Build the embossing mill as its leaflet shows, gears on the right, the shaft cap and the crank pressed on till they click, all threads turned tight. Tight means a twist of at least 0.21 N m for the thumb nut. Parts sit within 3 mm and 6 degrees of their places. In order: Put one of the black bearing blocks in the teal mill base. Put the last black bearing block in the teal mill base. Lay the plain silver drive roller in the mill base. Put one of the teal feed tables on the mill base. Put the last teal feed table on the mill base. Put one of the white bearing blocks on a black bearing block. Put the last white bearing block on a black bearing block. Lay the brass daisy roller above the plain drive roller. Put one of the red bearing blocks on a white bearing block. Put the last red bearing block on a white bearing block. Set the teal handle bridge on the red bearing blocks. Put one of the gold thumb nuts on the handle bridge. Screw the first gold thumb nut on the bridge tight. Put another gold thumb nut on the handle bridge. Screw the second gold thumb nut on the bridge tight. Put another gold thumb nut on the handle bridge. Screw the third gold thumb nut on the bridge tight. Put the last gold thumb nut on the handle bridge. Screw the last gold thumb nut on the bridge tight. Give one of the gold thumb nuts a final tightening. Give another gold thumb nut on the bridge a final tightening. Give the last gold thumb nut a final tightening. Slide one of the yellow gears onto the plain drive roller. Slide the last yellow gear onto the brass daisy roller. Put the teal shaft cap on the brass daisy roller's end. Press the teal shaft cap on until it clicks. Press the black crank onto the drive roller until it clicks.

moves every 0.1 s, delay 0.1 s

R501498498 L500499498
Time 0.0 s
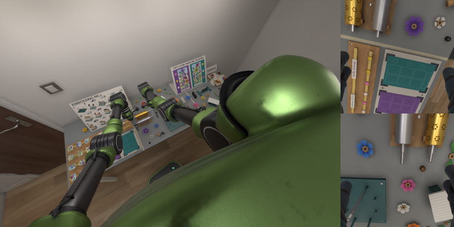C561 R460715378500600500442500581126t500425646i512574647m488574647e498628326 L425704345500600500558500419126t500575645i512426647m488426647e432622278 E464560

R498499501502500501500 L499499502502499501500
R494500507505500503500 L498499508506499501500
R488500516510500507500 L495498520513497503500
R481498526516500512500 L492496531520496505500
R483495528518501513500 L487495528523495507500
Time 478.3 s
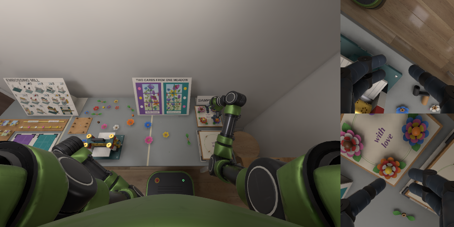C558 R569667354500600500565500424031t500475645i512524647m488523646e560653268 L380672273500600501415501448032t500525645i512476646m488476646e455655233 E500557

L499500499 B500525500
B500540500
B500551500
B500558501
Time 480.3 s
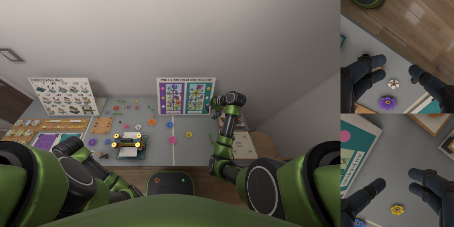C558 R569667354500600500565500424031t500475645i512524647m488523646e560653268 L380672273500600501415501448032t500525645i512476646m488476646e454655233 E500557

L500518537
L500532550
L500535550500501500500
L501529540
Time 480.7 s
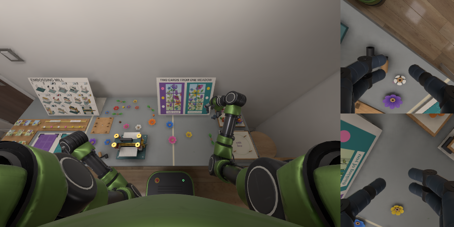C558 R569667354500600500565500424031t500475645i512524647m488523646e560653268 L380679285500600500415500448032t500525645i512476646m488476646e448656237 E500557

L500517523
L501509510
hold
hold
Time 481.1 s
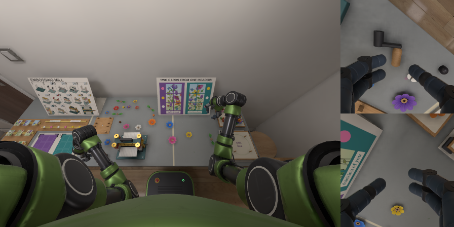C558 R569667354500600500565500424031t500475645i512524647m488523646e560653267 L380685293500600500414500449032t500525645i512476646m488476646e446656238 E500557

hold
hold
L499502500500501500500
L499506501
L499512501
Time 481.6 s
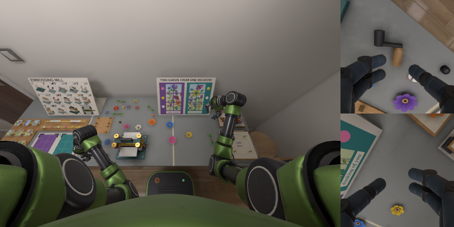C558 R569667354500600500565500424031t500475645i512524647m488523646e560653268 L380685293500600500414500449032t500525645i512476646m488476646e447656238 E500557

L499519500500501500500
L500523500
L500524499
L500519499
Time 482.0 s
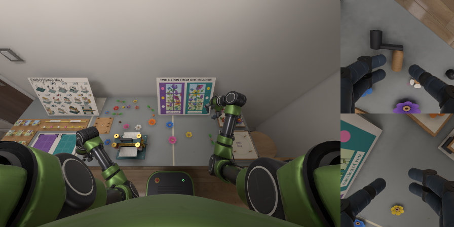C558 R569667354500600500565500424031t500475645i512524647m488523646e560653268 L380692294500600500413500450032t500525645i512476646m488476646e447656237 E500557

L500514499
hold
hold
L500501499
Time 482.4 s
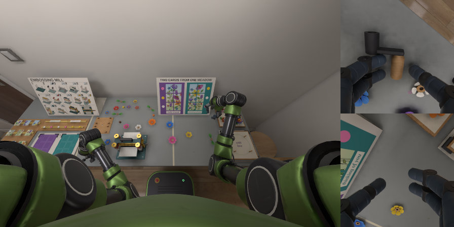C558 R569667354500600500565500424031t500475645i512524647m488523646e560653268 L380696294500600500413500450032t500525645i512476646m488476646e448656236 E500557

Lt500497500i500504500m500503500
Li500505500m500504500
Lt500496500m500504500
Lt500496500i500505500m500504500
Li500505500m500504500
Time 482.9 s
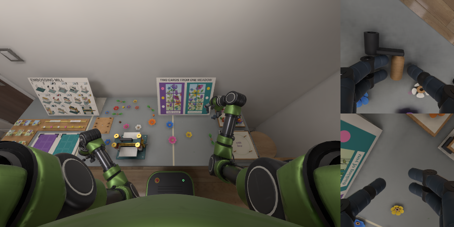C558 R569667354500600500565500424031t500475645i512524647m488523646e560653268 L380696294500600500413500450024t500522645i512481646m488480646e448656236 E500557

Lt500496500i500505500m500504500
Li500505500m500504500
Lt500496500i500505500m500504500
Lt500501500i500501500m500504500
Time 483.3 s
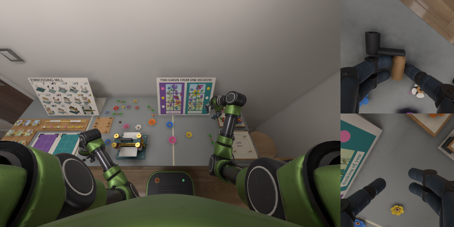C558 R569667354500600500565500424031t500475645i512524647m488523646e560653268 L380696294500600500413500450016t500518645i512486647m488485646e448656236 E500557

Lm500504500
Lt500489496i500510496m500508497
Lt500476489i500519492m500515493
Lt500467481i500525487m500522488
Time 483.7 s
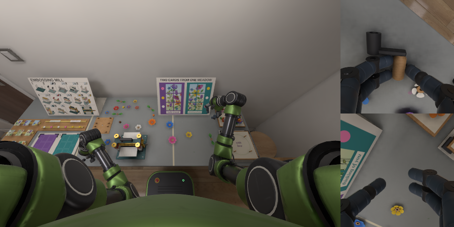C558 R569667354500600500565500424031t500475645i512524647m488523646e560653268 L380696294500600500413500450013t500517645i512487646m488487646e448656236 E500557

Lt500470483
Li500525487m500523488
hold
hold
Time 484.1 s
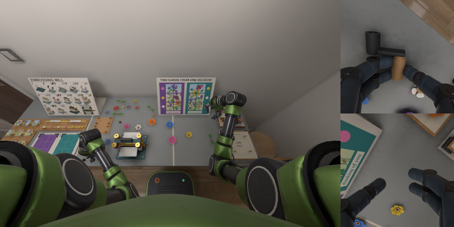C558 R569667354500600500565500424031t500475645i512524647m488523646e560653268 L380696294500600500413500450011t500515644i512487646m488487646e448656236 E500557

L500492500
L501484502500501501500
L501471512501505501500
L503462524503510502500
L508459543505517502500
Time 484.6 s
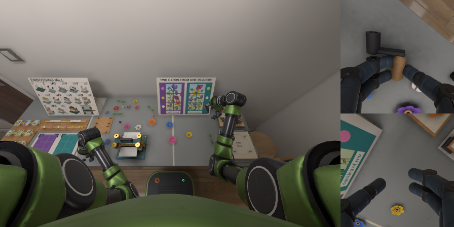C558 R569667354500600500565500424031t500475645i512524647m488523646e560653268 L380690296499600501412500452011t500515644i512487646m488487646e446656238 E500557

L516461557507524502500
L527465565507530502500
L536468567507534502500
L547469564507536503500
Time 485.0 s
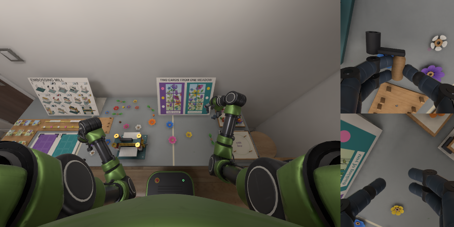C558 R569667354500600500565500424031t500475645i512524647m488523646e560653267 L386678314498600508403500478011t500515644i512487646m488487646e442656245 E500557

L555471559506537502500
L564475552505538502500
L571478545504539502500
L577483534503540502500
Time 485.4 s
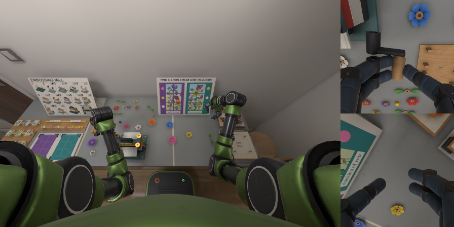C558 R569667354500600500565500424031t500475645i512524647m488523646e560653267 L404669334499599514402497519011t500515644i512487646m488487646e441656250 E500557

L582488524502541502500
L585493512501542502500
L586499501500542502500t500472485i500526487
L585505488498543502500
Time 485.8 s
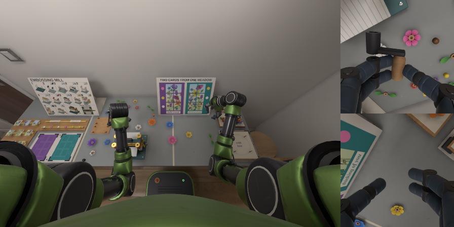C558 R569667354500600500565500424031t500475645i512524647m488523646e560653267 L430665342503599515421493561011t500515644i512487646m488487646e443656248 E500557

L583510477497543503500
L578515465495543504500
L571521456495542504500
L560535449494539504500
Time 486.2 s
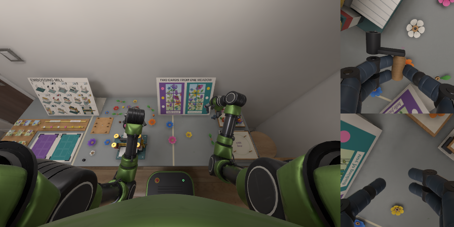C558 R569667354500600500565500424031t500475645i512524647m488523646e560653267 L457668334503600509459493591011t500515644i512487646m488487646e441656240 E500557

L547547448493534504500
L531548456494526503500
L517540467495517502500
L507525480
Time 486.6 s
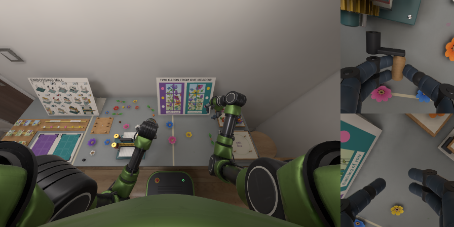C558 R569667354500600500565500424031t500475645i512524647m488523646e560653268 L473683318500600501496499600011t500515644i512487646m488487646e434655228 E500557

L502513490499504500500
hold
hold
hold
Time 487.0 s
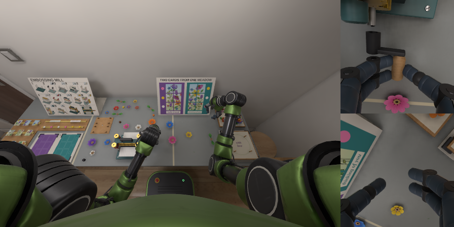C558 R569667354500600500565500424031t500475645i512524647m488523646e560653268 L473686316499600500500500600011t500515644i512487646m488487646e433654226 E500557

hold
L497499499500499499500
L495498498
L492498498
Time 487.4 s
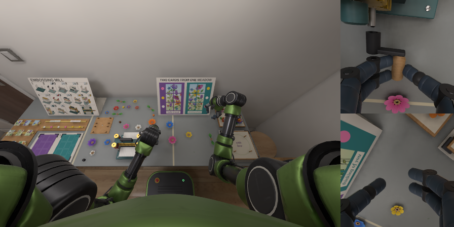C558 R569667354500600500565500424031t500475645i512524647m488523646e560653268 L473686316500600500499500600011t500515644i512487646m488487646e433654225 E500557

L491498498
L491499499
L492499499
L494499499
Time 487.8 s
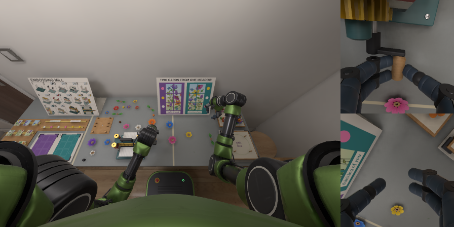C558 R569667354500600500565500424031t500475645i512524647m488523646e560653268 L470686316501600500499500600011t500515644i512487646m488487646e433654224 E500557

hold
Lt500473486i500526486m500524487
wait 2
L497500499
L494499499
